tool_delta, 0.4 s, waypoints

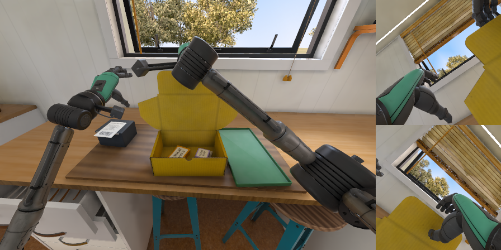R 0 84 463, 5 66 75, -5 -75 67, 56, tips 15 11 124, 21 82 125, 4 82 125, -13 83 122, -27 85 109. L -223 149 502, 15 47 87, -7 88 -46, 96, tips 15 8 124, 21 -102 125, 4 -103 125, -13 -103 122, -27 -99 105. Base. Head 0 22. Camera 399, 0 51 86, 100 0 0

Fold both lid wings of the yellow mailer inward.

R501477529491500500501t500499500i500500500m500500500r500500500l500500500 L500500500500500500501t500500500i500500500r500500500l499497498 B500500500 E500500
